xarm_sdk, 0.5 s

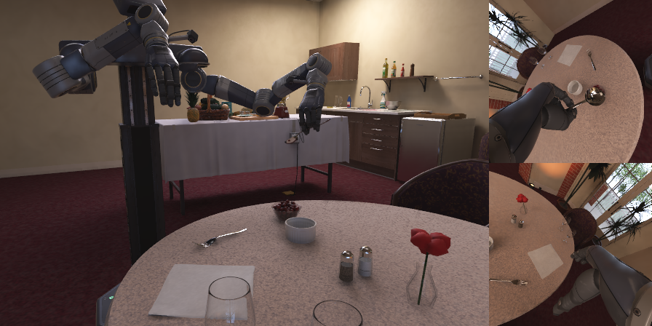R 592 13 397, 0 0 -100, 100 0 0, 96, tips 15 -12 123, 21 106 124, 4 106 125, -13 107 122, -28 104 102. L 486 495 286, -1 13 -99, -61 79 11, 0, tips 21 -50 120, 21 -57 123, 8 -33 95, -11 -44 110, -28 -83 109. Camera 1445 -150 409, -90 38 -20, 39 92 -1
right.set_servo_cartesian([591.8, 12.6, 397.2, -179.9, 0.1, 90.0])
right.set_gripper_position(850)
right.move_thumb(14.9, -12.0, 123.1)
right.move_index(21.1, 105.6, 124.2)
right.move_middle(3.9, 106.3, 125.3)
right.move_ring(-12.6, 106.7, 121.6)
right.move_little(-28.2, 104.4, 102.2)
left.set_servo_cartesian([485.6, 494.6, 285.8, 173.6, 4.0, -142.7])
left.set_gripper_position(0)
left.move_thumb(20.8, -49.5, 120.1)
left.move_index(21.4, -56.8, 123.0)
left.move_middle(8.4, -33.0, 95.4)
left.move_ring(-11.1, -44.0, 109.7)
left.move_little(-27.5, -83.2, 109.1)

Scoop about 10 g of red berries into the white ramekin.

right.set_servo_cartesian([592.2, 12.7, 397.1, -179.9, 0.1, 90.0])
left.set_servo_cartesian([486.8, 471.4, 281.3, 166.8, 15.9, -127.4])
left.move_thumb(19.3, -58.3, 116.0)
left.move_index(20.2, -42.1, 116.1)
left.move_middle(5.6, -42.8, 106.3)
left.move_ring(-10.4, -36.3, 104.2)
left.move_little(-27.4, -83.2, 109.1)
